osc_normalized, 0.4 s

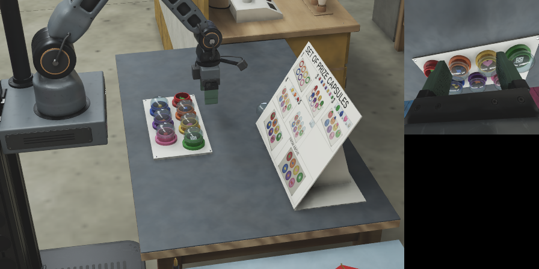R 488 50 102, 0 0 -100, 0 -100 0, 75. Base. Camera 245 -1666 1084, 11 83 -55, 99 -14 -2

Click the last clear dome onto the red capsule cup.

[0.464, 0.153, -0.022, -0.004, -0.003, 0.880, -0.59, 0.000, 0.000, 0.000]
